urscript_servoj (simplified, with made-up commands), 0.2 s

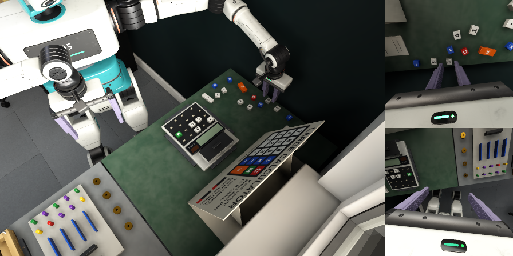R joints 110 12 -86 97 -69 96 -93, 373 8 254, 0 0 -100, 0 -100 0, 128. L joints 101 82 -117 72 -95 77 -79, 377 672 43, -6 19 -98, -94 -34 -1, 35. Torso joints 293. Base. Camera 874 121 905, -49 19 -85, 41 91 -3
right: servoj([1.9266, 0.2175, -1.4942, 1.6996, -1.2046, 1.6726, -1.6265])
right: rq_move(0)
left: servoj([1.7626, 1.4315, -2.0374, 1.2509, -1.6584, 1.3434, -1.3719])
left: rq_move(185)
set_torso([0.293])
set_base([0.000, 0.000, 0.0000])

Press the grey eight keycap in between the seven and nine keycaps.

right: servoj([1.9266, 0.2178, -1.4940, 1.7004, -1.2045, 1.6723, -1.6261])
left: servoj([1.7216, 1.4189, -2.0482, 1.2362, -1.6421, 1.2978, -1.3597])
set_base([0.000, 0.000, 0.0001])
